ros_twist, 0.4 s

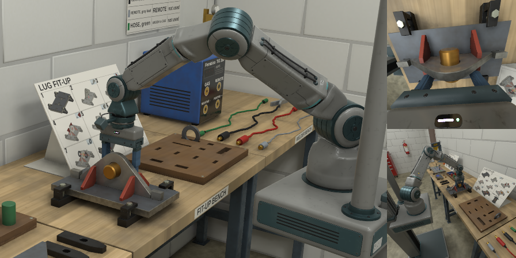R 560 270 910, 1 0 -100, 99 15 1, 82. Base. Camera -545 1505 1524, 55 -78 -29, -80 -59 6

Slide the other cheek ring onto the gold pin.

twist: {linear: {x: 0.000, y: -0.003, z: 0.000}, angular: {x: 0.00, y: 0.00, z: 0.00}}
gripper: {position: 0.082}
cmd_vel: {linear: {x: 0.000, y: 0.000}, angular: {z: 0.000}}
